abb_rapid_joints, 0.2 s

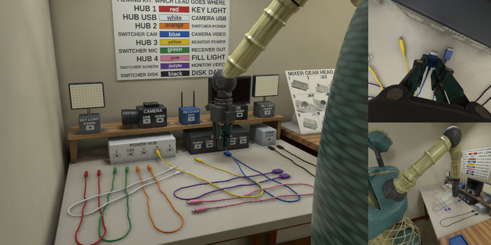R joints 137 25 9 107 -43 -37 43, 719 -329 69, 1 0 -100, -31 -95 0, 19. Torso joints 597. Base. Camera 21 451 431, 73 -63 -26, -65 -76 -1
MoveAbsJ [136.7,25.1,8.8,106.7,-42.8,-37.0,43.0], vmax, fine, tool0;
g_MoveTo 18.8;
Set_torso [597.2];
Set_base [0.0,0.0,0.0];

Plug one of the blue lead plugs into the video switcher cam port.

MoveAbsJ [136.8,23.7,8.4,107.0,-41.0,-36.4,46.7], vmax, fine, tool0;
g_MoveTo 9.7;
Set_torso [596.2];
Set_base [0.2,0.0,0.0];
